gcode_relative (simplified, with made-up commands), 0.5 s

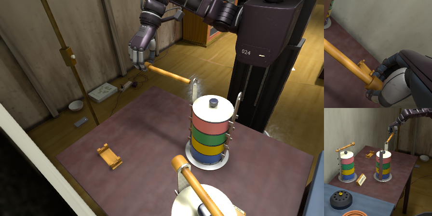R 521 -205 275, 0 0 -100, 100 5 0, 20, tips 13 23 104, 18 56 105, 4 55 106, -10 50 102, -23 52 92. Base. Camera 882 184 564, -54 -51 -67, -64 77 -7

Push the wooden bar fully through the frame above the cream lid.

G91 G1 X-0.2 Y6.7 Z1.0 A0.9 B-0.4 C0.5 S5.1
